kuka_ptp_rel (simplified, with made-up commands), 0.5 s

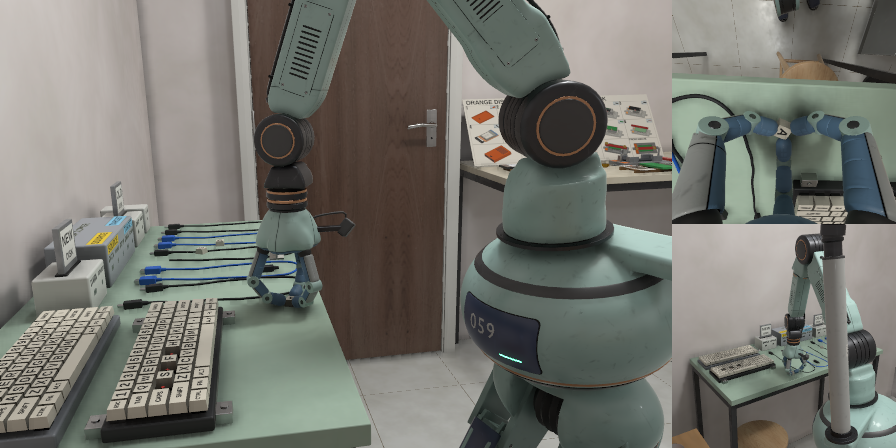R joints 29 25 129 13 19 -84, 309 -184 853, 1 0 -100, 74 68 1, 16, tips 0 -16 132, 14 8 132, -13 7 133. Torso joints 275. Base. Camera 646 564 1173, -48 -85 -23, -87 49 -2

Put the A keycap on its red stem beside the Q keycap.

PTP_REL {A1 -9.58, A2 -2.83, A3 -6.60, A4 -6.82, A5 8.90, A6 31.93}
GRIP(1.2)
